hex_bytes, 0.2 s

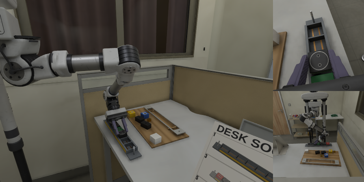R -81 427 680, 35 66 -67, -88 0 -47, 41. Base. Camera 480, 0 29 96, 100 1 0

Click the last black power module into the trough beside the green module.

7A57FF84E800800800B38800800800
